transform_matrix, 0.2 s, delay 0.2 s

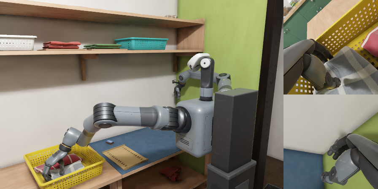R 701 -419 275, 0 0 -100, 91 -42 0, 45, tips 17 16 124, 26 78 124, 6 78 125, -15 78 121. L 447 671 49, -1 0 -100, 12 -99 -1, 47, tips 17 -15 124, 26 -79 125, 6 -79 125, -15 -78 121. Base. Camera -601 804 663, 82 -53 -20, -55 -84 -2
right matrix: 0.422 0.907 0.000 0.701 0.907 -0.422 -0.005 -0.419 -0.004 0.002 -1.000 0.275; gripper: 0.045; thumb: 0.017 0.016 0.124; index: 0.026 0.078 0.124; middle: 0.006 0.078 0.125; ring: -0.015 0.078 0.121
left matrix: 0.992 0.124 -0.011 0.447 0.124 -0.992 0.004 0.671 -0.011 -0.006 -1.000 0.049; gripper: 0.047; thumb: 0.017 -0.015 0.124; index: 0.026 -0.079 0.125; middle: 0.006 -0.079 0.125; ring: -0.015 -0.078 0.121
base: 0.000 0.000 0.000

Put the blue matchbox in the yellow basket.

right matrix: 0.422 0.906 0.000 0.701 0.906 -0.422 -0.004 -0.419 -0.004 0.002 -1.000 0.275; index: 0.027 0.078 0.125
left matrix: 0.992 0.125 -0.011 0.447 0.125 -0.992 0.005 0.674 -0.010 -0.006 -1.000 0.049; ring: -0.016 -0.078 0.121
